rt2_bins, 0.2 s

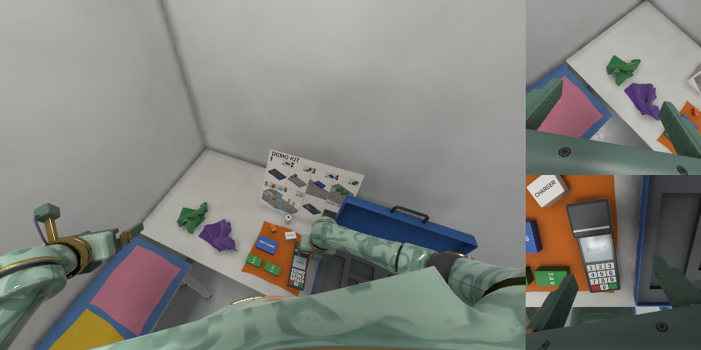R 290 -246 147, 0 -1 -100, -37 -93 1, 85. L 353 298 468, 67 0 -74, -1 -100 -1, 110. Base. Head -12 52. Camera 85 -15 941, 61 -12 -78, -20 -98 0

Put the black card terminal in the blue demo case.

0 133 140 105 128 129 115 58 128 128 128 128 128 128 0 128 128 128 128 128
